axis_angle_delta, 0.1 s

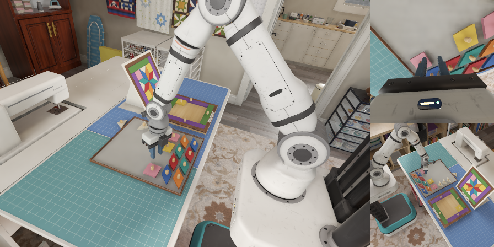R 495 -54 63, 1 -1 -100, -44 -90 0, 28. Base. Camera 270 488 662, 18 -78 -59, -94 -31 12

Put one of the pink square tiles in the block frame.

position: -0.4 3.5 -0.4; rotation: 0.99 0.11 0.04 0.3
base: 0.0 0.0 0.0
